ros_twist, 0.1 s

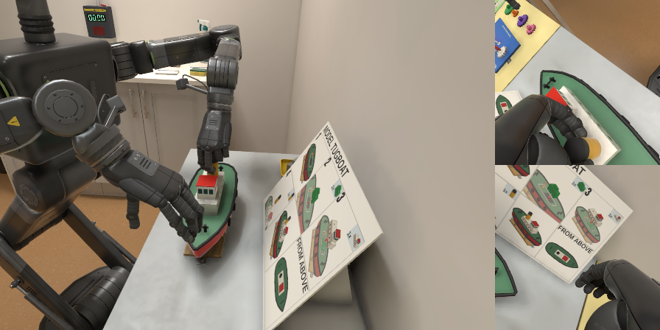R 473 -217 213, 0 0 -100, 95 32 0, 82, tips 15 -2 124, 21 95 125, 4 95 125, -12 96 122, -28 96 106. L 405 85 160, -3 26 -96, -13 95 27, 24, tips 16 -27 124, 24 -66 125, 6 -66 125, -10 -42 57, -22 -42 51. Base. Camera 734 -538 552, -30 82 -49, 93 37 3

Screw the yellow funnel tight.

right_twist: {linear: {x: 0.000, y: 0.000, z: 0.000}, angular: {x: 0.00, y: 0.00, z: 0.00}}
right_gripper: {position: 0.082}
right_thumb: {thumb_x: 0.000, thumb_y: 0.000, thumb_z: 0.000}
right_index: {index_x: 0.000, index_y: 0.000, index_z: 0.000}
right_middle: {middle_x: 0.000, middle_y: 0.000, middle_z: 0.000}
right_ring: {ring_x: 0.000, ring_y: 0.000, ring_z: 0.000}
right_little: {little_x: 0.000, little_y: 0.000, little_z: 0.000}
left_twist: {linear: {x: -0.001, y: 0.009, z: -0.001}, angular: {x: -0.03, y: 0.02, z: -2.17}}
left_gripper: {position: 0.010}
left_thumb: {thumb_x: 0.000, thumb_y: 0.000, thumb_z: 0.000}
left_index: {index_x: 0.000, index_y: 0.000, index_z: 0.000}
left_middle: {middle_x: 0.000, middle_y: 0.000, middle_z: 0.000}
left_ring: {ring_x: 0.000, ring_y: 0.000, ring_z: 0.000}
left_little: {little_x: 0.000, little_y: 0.000, little_z: 0.000}
cmd_vel: {linear: {x: 0.000, y: 0.000}, angular: {z: 0.00}}
